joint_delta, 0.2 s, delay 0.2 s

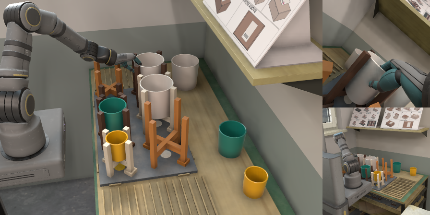R joints -75 34 -26 108 -97 31 146, 472 349 178, 42 13 -90, 91 -2 42, 2, tips 13 32 104, 20 47 105, 5 46 105. Torso joints 589. Base. Camera 314 -929 929, 16 79 -59, 98 -21 -1

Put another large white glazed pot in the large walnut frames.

R499503501499498502504507t500496500i500504500m500504500 B500500500
